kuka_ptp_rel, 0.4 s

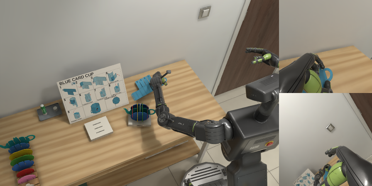R joints 93 59 -31 140 82 -79 144, 344 -101 557, 30 94 -18, 92 -33 -21, 96, tips 15 -12 123, 24 105 124, 6 106 125, -10 40 66, -21 39 60. L joints 50 30 -37 56 68 -47 21, 679 224 79, 7 -58 -81, -99 -13 1, 23, tips 16 -21 107, 17 -72 108, 6 -45 62, -10 -43 56, -22 -42 51. Torso joints 421. Base. Camera -552 822 1643, 59 -20 -79, -28 -96 3

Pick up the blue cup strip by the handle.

L: PTP_REL {A1 -0.06, A2 1.44, A3 4.27, A4 1.90, A5 6.15, A6 -2.34, A7 -0.81}
L: GRIP(7.8)
